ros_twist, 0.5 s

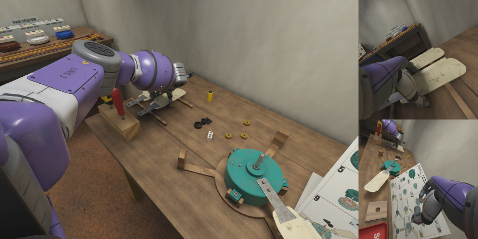R 463 -332 322, 0 0 -100, 61 79 0, 16, tips 17 25 106, 17 69 108, 6 44 74, -10 40 66. L 557 577 20, 10 8 -99, 2 -100 -8, 78, tips 15 0 125, 21 -93 125, 4 -94 125, -13 -93 122. Base. Head 46 43. Camera 152 59 497, 51 53 -68, 71 -70 0

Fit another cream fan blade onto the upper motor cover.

right_twist: {linear: {x: 0.000, y: 0.000, z: 0.000}, angular: {x: 0.00, y: 0.00, z: 0.00}}
right_gripper: {position: 0.016}
right_thumb: {thumb_x: 0.000, thumb_y: 0.000, thumb_z: 0.000}
right_index: {index_x: 0.000, index_y: 0.000, index_z: 0.000}
right_middle: {middle_x: 0.000, middle_y: 0.000, middle_z: 0.000}
right_ring: {ring_x: 0.000, ring_y: 0.000, ring_z: 0.000}
left_twist: {linear: {x: 0.001, y: 0.002, z: 0.000}, angular: {x: 0.00, y: 0.00, z: 0.00}}
left_gripper: {position: 0.050}
left_thumb: {thumb_x: 0.000, thumb_y: -0.027, thumb_z: 0.001}
left_index: {index_x: 0.000, index_y: 0.018, index_z: 0.000}
left_middle: {middle_x: 0.000, middle_y: 0.013, middle_z: 0.000}
left_ring: {ring_x: 0.000, ring_y: 0.009, ring_z: 0.000}
cmd_vel: {linear: {x: 0.000, y: 0.000}, angular: {z: 0.000}}
head: {pan: 0.00, tilt: 0.00}
